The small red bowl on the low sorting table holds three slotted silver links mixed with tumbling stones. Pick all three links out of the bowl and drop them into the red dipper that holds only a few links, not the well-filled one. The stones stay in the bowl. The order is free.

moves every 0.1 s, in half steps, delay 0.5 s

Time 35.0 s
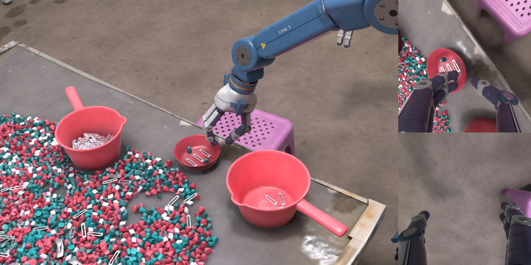C541 R602719604500600500437500422126t500425646i512574647m488574647e658617559 L498713484466594495593534515022t500520646i512481647m488481647e577612451

hold
Lt500495500i500506500m500506500
hold
Lt500495500
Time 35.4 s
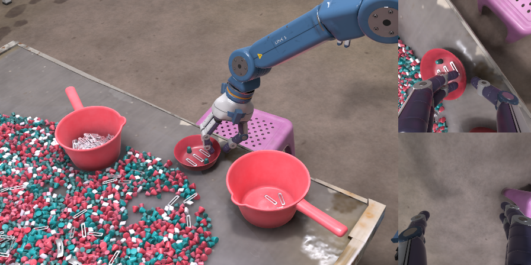C541 R602719604500600500437500422126t500425646i512574647m488574647e658617559 L496718483466594495593534515022t500520646i512481647m488481647e576615452

Lt500495500i500506500m500506500
Lt500495500i500506500m500506500
Lt500495500i500506500m500506500
Lt500495500i500506500m500506500
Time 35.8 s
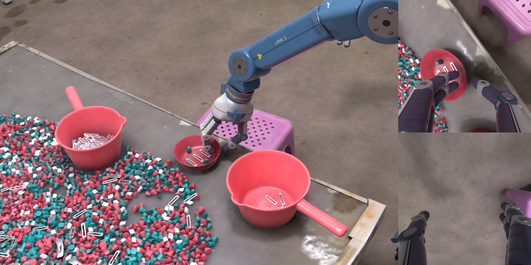C541 R602719604500600500437500422126t500425646i512574647m488574647e658617559 L496718483466594495593534515015t500517646i512485647m488485647e576615452

Lt500499500i500503500m500503500
Lt500496498i500504498m500504498
Lt500492495i500506496m500506496
Lt500489494i500508495m500508495
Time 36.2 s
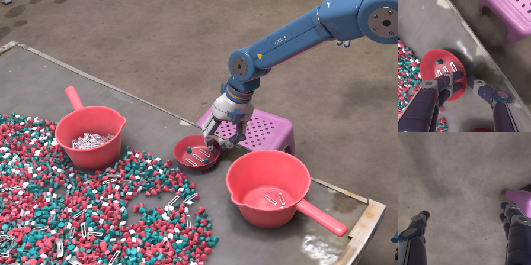C541 R602719604500600500437500422126t500425646i512574647m488574647e658617559 L496718483466594495593534515004t500511646i512491647m488491647e576615452

Li500507496m500508496
Lt500490496
hold
hold
